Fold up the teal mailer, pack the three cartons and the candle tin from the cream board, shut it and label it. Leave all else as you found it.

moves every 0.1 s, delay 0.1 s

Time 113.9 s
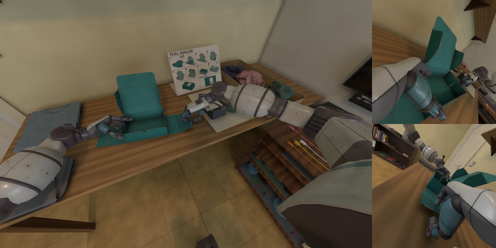C549 R504646378473596493407472478021t524529633i526587635m509555593e626586320 L417633356594534495496497400078t522507653i521370652m508446593e362603220

R483499498499500504500 Li488502497
R492494500497500511500 Li488502497
R500490502496500515500t500504500i500496500 Li488502497
R503486503496500517500t500505500i500495500 Li488502497
R503489504497500513500 Li488502497
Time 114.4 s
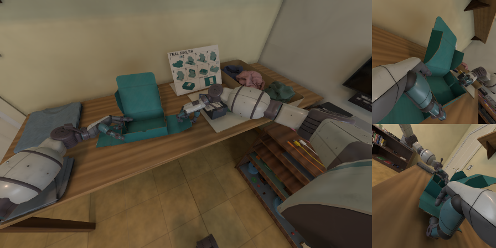C549 R498643377461591490411460478019t524531633i526585635m509555593e625591318 L417633356594534495496497400078t522506653i521370652m508446593e362603220

R501496502i500497500 Li488502497
Rt500499500i500499500 Li488502497
Rt501501499i501498499m500500497 Li488502497
Rt501503498i501496498m500499496 Li488502497
Rt501508497i501492497 Li488502497
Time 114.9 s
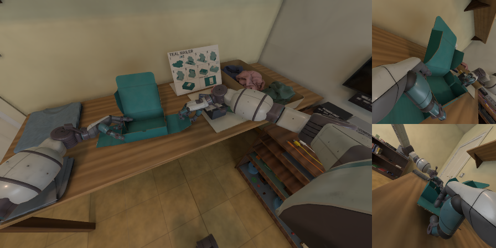C549 R499641377453587489415452479015t524533633i526582635m509555592e625592317 L417633356594534495496497400078t522506653i521370652m508446593e362603220

Rm500500496 Li488502497
Rt500506499i500495499m500500496 Li488502497
Rt500504500i500497500m500500496 Li488502497
Rt500504500i500497500m500500496 Li488503497
Rt500504499i500496500m500500496 Li488503497
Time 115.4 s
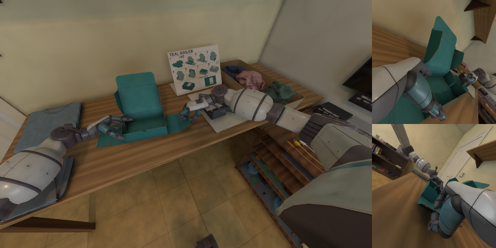C549 R499641377453587488415452479002t525541631i527573632m509554585e625592317 L417633356594534495496497400078t522506653i521370652m508446593e362603220

Rt500505499i500496500m500500496 Li488503497m500499500
Rt500505499i500496500m500500497 Li488502497
Rt501505500i501496500m500501497
Rt501505499i501495499 Lt502487502
Rt501506498i501494498m500502499 Li489503497
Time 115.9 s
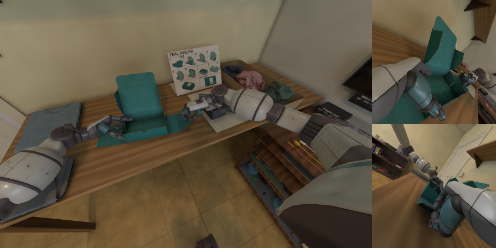C549 R499641377453587488415451479000t524545631i528569633m509554580e625592317 L417633356594534495496497400078t522506653i521370652m508445593e362603220

R493494501500500497500 Li489503497
R484484499501500493500t501507498i501494497 Li489503497
R479477497503500488500i501494497 L499515499491498496500i489502497
R480479497504500484500i501494498 L499515500491496496500i489502497
R482478498504500482500e488472524 L500515500492495496500i489502497
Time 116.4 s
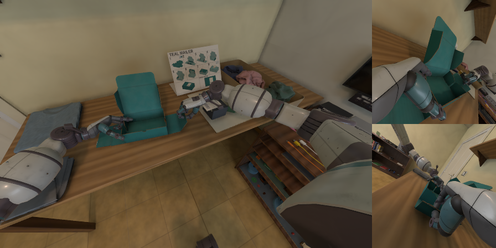C549 R494635376460591490411459478000t525548631i528568634m509556579e624588321 L417633356594534496497497400078t521507653i521370653m508445593e362603219

R483477498504500481500i501494497 L501515500492495497500i489502497
R480476497504500481500t500506498i501493497 L501515500492495497500i489502497m500500501
R477479496504500481500 L502515500492494496500i489502497
R473482495504500481500 L502515501492494496500i489502497
R471486495504500481500t501507497 Li489502497
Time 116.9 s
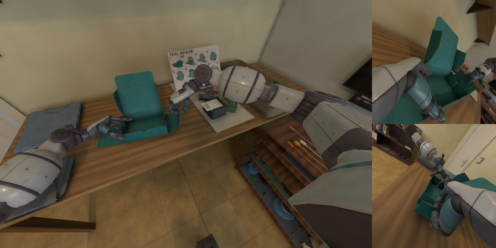C549 R487624374491600498403490477000t524548632i528566635m509556579e615577333 L418633356594534501502497400079t520508653i521371653m509446593e361603217

R469489494504499481500 L501515500t504485503i488502497
R468493494504499481500 Li488502497
R468496493504499481500e448486524 Li488502497
R468500493504500481500 Lt505485503i489502497
R471505494504500481500 Li489501497
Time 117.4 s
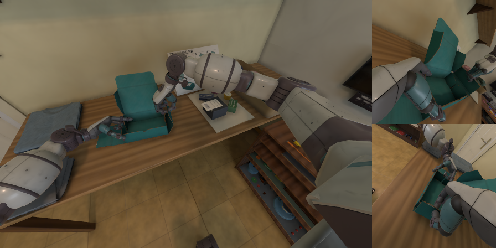C549 R474618371523597505405523477000t524548632i528567635m509556579e592571345 L418633356594534502503497400080t520509653i521371653m509446593e361603217

R476511495504499482500i501492496 Li489501497
R484511497503499487500 Li488501497
Li488501497
R498505500500499498500 Li488501497
Li488501497
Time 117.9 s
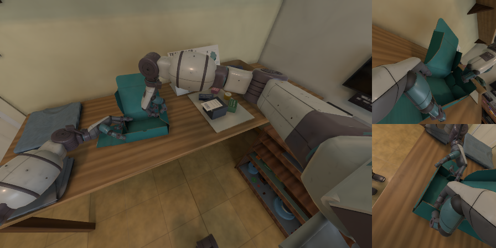C549 R466620369545588511414547480000t524547632i528566635m509556579e572567351 L418633356594534502503497400079t520508653i521371653m509446593e361603217

Li488501497m500499500
Rt502507498 Li489501497
Rt502503503i500500504m500499500 Li488501496
Rt501486516i496521517m500499504 Li488501496
Rt499461522i494548520m500498509 Li488501496
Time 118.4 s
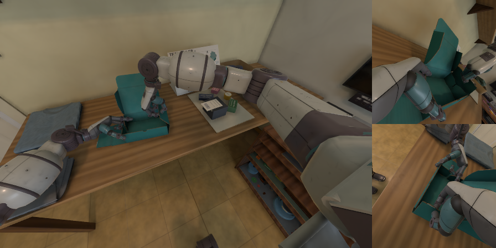C549 R466620369546588512414547480000t524547635i527567638m509556579e572567351 L418633356594534502503497400080t520508653i521371653m509445593e361603217

R498505501499500500500t496447516i495554512m500498510 Li488501496
R498503502t496458505i498537501m500499509 Li488501496
Rt497476497m499501506 Li488501496
Rt500486496i500508497 Li488501496
Rt501491497i500505498 Li489501496
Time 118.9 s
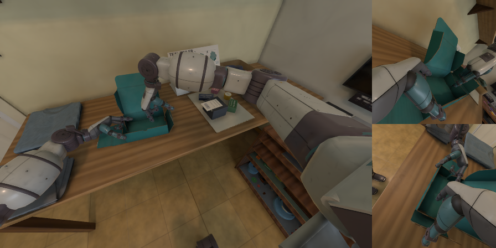C549 R466620369546588511414547479080t520489653i521625654m508554592e572567351 L418633356594534503504497400079t521507653i521370652m509445593e361603216

Rt500493498i500504499 Li489501496
Rt501497499 Li489501496
Rt501502501 Li489501496
Rt501505502 Li489501496m499500501
Rt500506502 Li489501496
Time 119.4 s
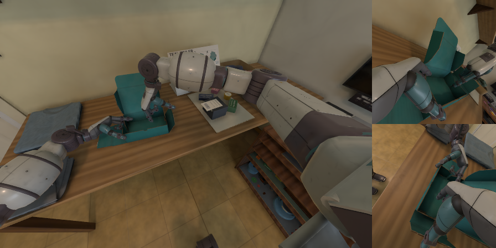C549 R466620369546588511414547479090t521482650i521630653m508555593e572567351 L418633356594534503504497400079t521507653i521370652m509445593e361603216

Rt500505502 Li489502496
Li488502496
R499503502t500504501 Li487502496
Rt501504501 Li487502496
hold
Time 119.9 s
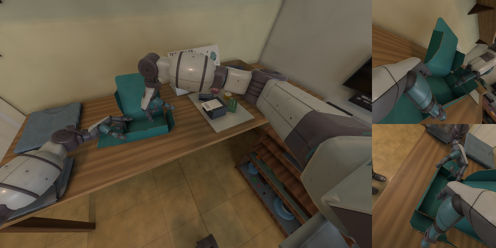C549 R466620369546588511414547479086t521486651i521630653m508555593e572567351 L418633356594534503504497400079t522507653i522370652m508446594e361603216

Li487502497
Rt500501501 Li487502497m500500499
Rt500505502 Li487502497
R502496503501499504500t500504501i500497501 Li487503497
R509485505502498509500t500503501i500493502 Lt502486502i487503497
R515476507503498513500i500490502 Li487503496
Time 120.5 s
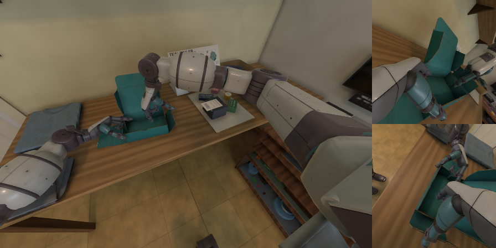C549 R467619369543589513413545479081t521490653i521628653m508555593e577567350 L419633356594534503504497400079t522507653i522370653m508446593e361603216

R517474507503498514500t500499500i500489501 Li487502496
R516476507503498514500i500490500e542494490 Li487502496
R516479507502498514500i500490500 Li487502496
R517482507501498515500i500490500 Li487502496
R519487507500498515500i500489500 Li487502496
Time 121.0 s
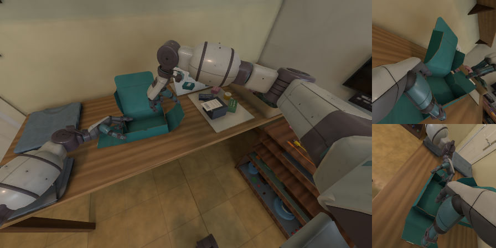C549 R474606372519596519406524477073t521489653i521611655m508555593e597565345 L418633356594534503504497400078t522507653i521370653m508445593e361603216

R521492508499498514500i500489500 Li487502496
R522498508497497514500i500489500 Li487502496
R522502508496497514500t500503501i500499500 Li487502496
R523504508496498515500t500513502i501493499m500499498 Li487502496
R523505508496498514500t500502501i500498500m500499500 Lt501486502i486502496
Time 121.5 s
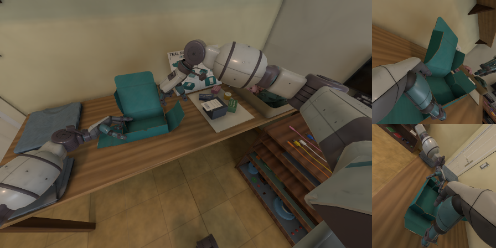C549 R483602374496598517404501473066t521490653i522597655m508555593e612567337 L418633356594534503504497400078t522507653i521370653m508445593e361603216

R524506508496497514500t500502499i500496500e531503478 Li486502496
R523507509495497514500t500502498e528503479 Li487502496
R523507509495498514500t500508499e527504478 Li487502496
R523510508495498514500t500509500e523507479 Li487502496
R523513508496498515500t500510500 Li487502496
